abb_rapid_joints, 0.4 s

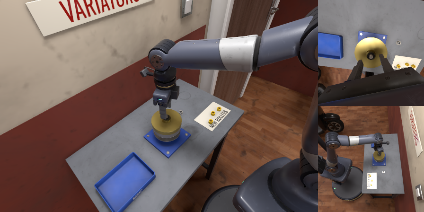R joints -30 31 72 0 77 -10, 480 241 174, 1 0 -100, 64 -77 0, 50. Torso joints 467. Camera 108 459 631, 63 -32 -71, -51 -86 -6
MoveAbsJ [-29.7,30.6,72.1,0.1,76.8,-10.3], vmax, fine, tool0;
g_MoveTo 50.1;
Set_torso [467.3];

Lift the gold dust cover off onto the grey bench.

MoveAbsJ [-29.8,31.9,74.4,0.1,73.2,-10.3], vmax, fine, tool0;
